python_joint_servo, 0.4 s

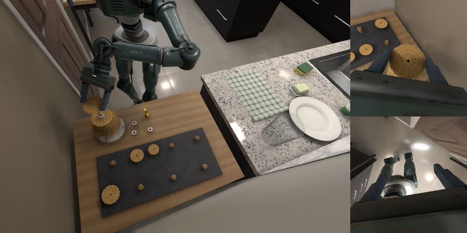R joints -15 134 55 138 -39 78 -110, 234 -168 364, 0 0 -100, 0 -100 0, 110. L joints 68 55 -71 119 33 -79 -110, 551 238 239, 76 9 -65, 12 -99 0, 78. Torso joints 491. Base. Camera 709 637 758, -45 -17 -88, -47 88 7
right.servo_j([-0.262, 2.332, 0.958, 2.413, -0.680, 1.353, -1.922])
right.gripper.move(0.110)
left.servo_j([1.195, 0.952, -1.237, 2.072, 0.585, -1.373, -1.916])
left.gripper.move(0.078)
torso.move(0.491)
base.move(0.000, 0.000, 0.000)

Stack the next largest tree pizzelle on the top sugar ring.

left.servo_j([1.139, 0.938, -1.267, 2.042, 0.511, -1.323, -1.887])
left.gripper.move(0.074)
